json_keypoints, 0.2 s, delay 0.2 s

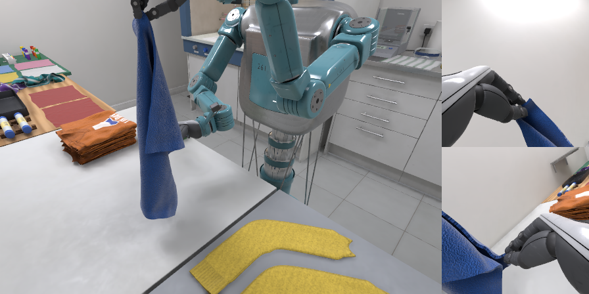R 612 10 979, 87 40 -28, 44 -90 7, 0, tips 16 38 125, 22 50 126, 4 51 125. L 651 92 1327, 62 -43 -65, -54 36 -76, 0, tips 16 -36 126, 22 -50 126, 3 -47 125. Base. Camera 886 553 1364, -57 -62 -54, -74 68 0
{"right": {"points": [507.9, -38.4, 1012.2, 608.1, 19.0, 978.0, 616.8, 1.1, 979.4], "thumb": [15.7, 38.1, 125.3], "index": [21.6, 50.2, 125.6], "middle": [3.7, 50.8, 125.2]}, "left": {"points": [576.3, 143.9, 1404.6, 645.8, 95.4, 1319.0, 656.6, 88.2, 1334.2], "thumb": [15.9, -36.2, 125.5], "index": [22.2, -50.1, 125.6], "middle": [3.5, -47.2, 125.4]}, "base": [0.0, 0.0, 0.000]}

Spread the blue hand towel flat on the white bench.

{"right": {"points": [521.0, -71.4, 1044.6, 616.4, -12.7, 1000.6, 626.5, -29.4, 1004.7], "thumb": [16.2, 52.2, 120.7], "index": [20.3, 41.5, 122.5], "middle": [4.1, 48.1, 123.9]}, "left": {"points": [582.9, 166.2, 1406.7, 649.4, 115.8, 1319.9, 660.5, 108.7, 1334.9], "thumb": [16.7, -52.1, 120.4], "index": [20.3, -39.8, 121.7], "middle": [4.0, -43.8, 123.6]}, "base": [0.0, 0.0, 0.001]}
